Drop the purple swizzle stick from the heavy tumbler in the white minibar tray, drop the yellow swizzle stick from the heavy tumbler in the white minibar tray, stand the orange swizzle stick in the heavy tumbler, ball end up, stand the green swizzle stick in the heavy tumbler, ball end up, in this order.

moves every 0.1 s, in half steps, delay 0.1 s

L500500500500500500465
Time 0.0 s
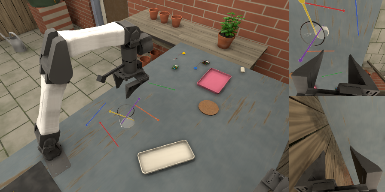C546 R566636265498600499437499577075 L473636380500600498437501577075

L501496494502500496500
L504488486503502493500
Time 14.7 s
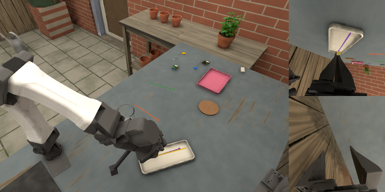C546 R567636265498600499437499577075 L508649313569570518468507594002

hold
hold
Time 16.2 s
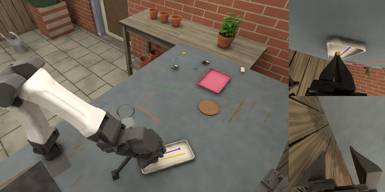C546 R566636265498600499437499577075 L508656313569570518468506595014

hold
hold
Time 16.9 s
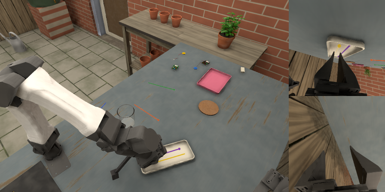C546 R566636265498600499437499577075 L507654313569570518469506595015

L496462533506514516500
L494482550510518522500
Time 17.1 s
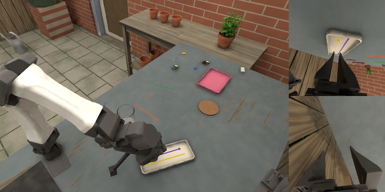C546 R566636265498600499437499577075 L507649315567572517472503596017

L492494558512522527500
L493502560513524530500
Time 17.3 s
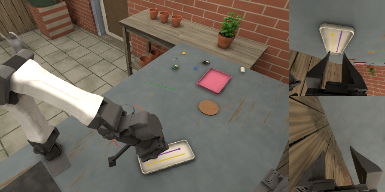C546 R566636265498600499437499577075 L506648321562577516478497598040

L493506560513524530500
L492508564513526530500
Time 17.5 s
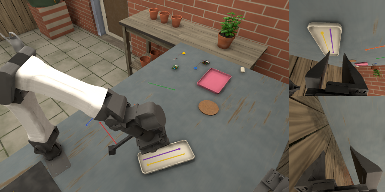C546 R566636265498600499437499577075 L505648326555582515487491599040

L492506562512524532500
L492504562512524532500
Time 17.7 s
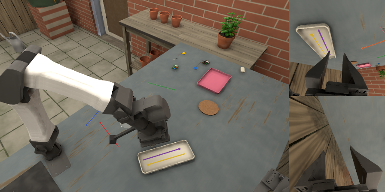C546 R566636265498600499437499577075 L504649333548587514497486599040

L493504560513524530500
L491506560513524530500
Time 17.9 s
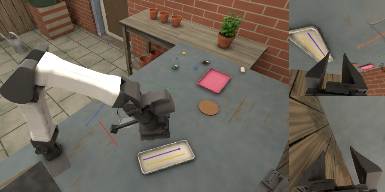C546 R566636265498600499437499577075 L504649339540591514507482598040

L493506560512524532500
L492506562512524532500
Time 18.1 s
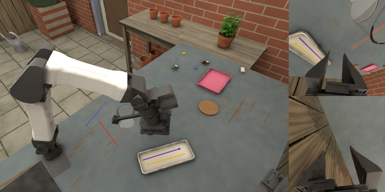C546 R567636265498600499437499577075 L503650345532594516517478596040

L492504564512524532500
L490504563513522530500
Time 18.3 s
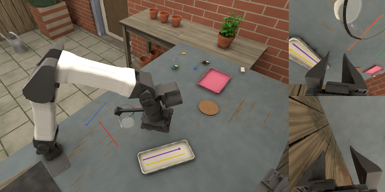C546 R566636265498600499437499577075 L502650351523596517527477593040

L488506562513522530500
L486508562512524532500
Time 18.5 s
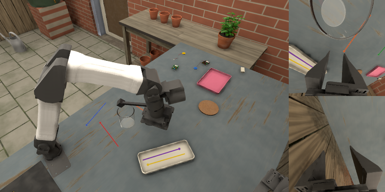C546 R567636265498600499437499577075 L502651355517597519535476591040

L486510562512524532500
L488508558513522530500
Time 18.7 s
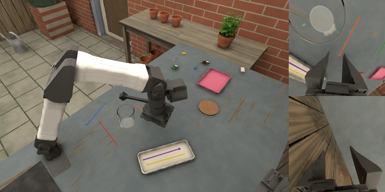C546 R566636265498600499437499577075 L500651363506597523547477585040

L488506547509518524500
L489506535508514517500
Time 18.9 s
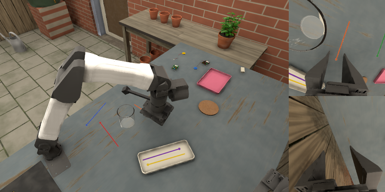C546 R566636265498600499437499577075 L499652368499596526555479581040

L492504523
L495502511502502505500
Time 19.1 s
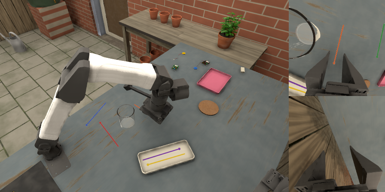C546 R566636265498600499437499577075 L498653371496596529559479578040

L496504505500500504500
hold
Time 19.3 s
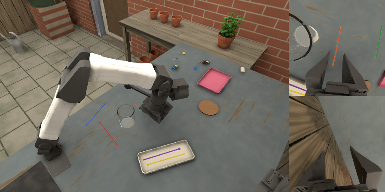C546 R566636265498600499437499577075 L498653371495596529560480578040

hold
hold
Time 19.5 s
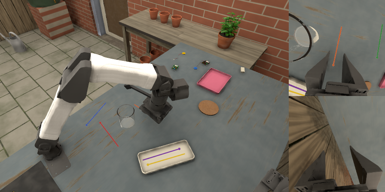C546 R566636265498600499437499577075 L498653371495596528560480578040

L497512507501500503500
L495524511
L493536512502500505500
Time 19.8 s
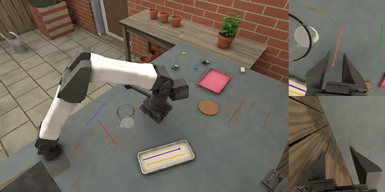C546 R566636265498600499437499577075 L498654372495596529560480578040

L493540512
L496536509
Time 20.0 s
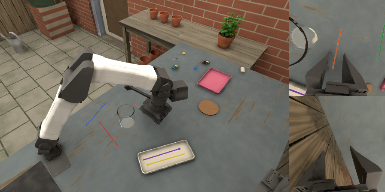C546 R566636265498600499437499577075 L497657373494595529560480578040

L497528507501500503486
L497522507
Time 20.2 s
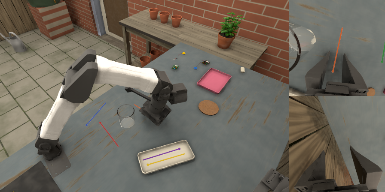C546 R566636265498600499437499577075 L497660373493595529560480578040

L498520505500500500486
hold
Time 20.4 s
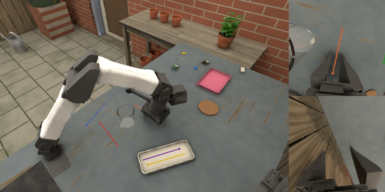C546 R566636265498600499437499577075 L497662374493595529560480578018

L497512503
L497512503501500503492
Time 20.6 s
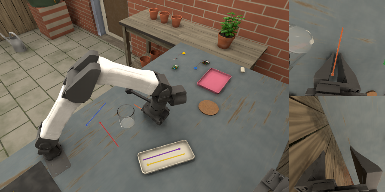C546 R566636265498600499437499577075 L497662374494595529560480578017

hold
hold
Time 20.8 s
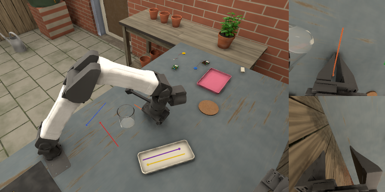C546 R566636265498600499437499577075 L497662373493595529560480578009

L498510505499500502491
L498510504
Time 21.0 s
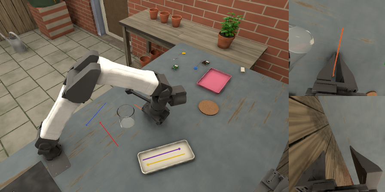C546 R566636265498600499437499577075 L497662373493595529560480578003

hold
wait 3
L503490503501500498500
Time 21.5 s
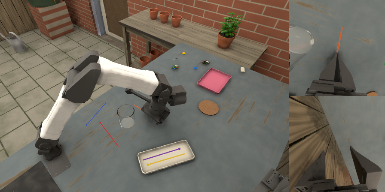C546 R566636265498600499437499577075 L497662373493595529560481578002

L506468501498500495500
L504438500493500490500
